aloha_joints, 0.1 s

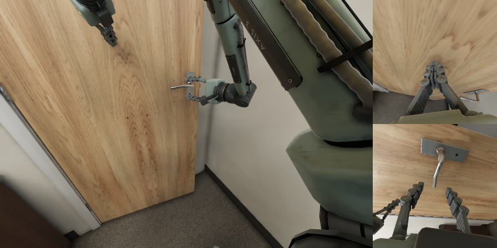R joints 139 -11 135 125 -41 -88 -46, 616 -339 1028, 97 24 -10, -10 0 -100, 60. L joints 141 -1 -128 62 -68 44 -99, 756 -92 1203, 83 -22 -52, 7 -88 48, 0. Torso joints 280. Camera 146 -46 1165, 74 -44 -50, -51 -86 0
[2.468, -0.017, -2.228, 1.077, -1.179, 0.761, -1.730, 0.00, 2.430, -0.184, 2.362, 2.190, -0.711, -1.529, -0.797, 0.52, 0.280]

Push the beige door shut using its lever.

[2.469, -0.016, -2.229, 1.077, -1.179, 0.761, -1.729, 0.00, 2.423, -0.174, 2.378, 2.187, -0.691, -1.542, -0.801, 0.52, 0.280]
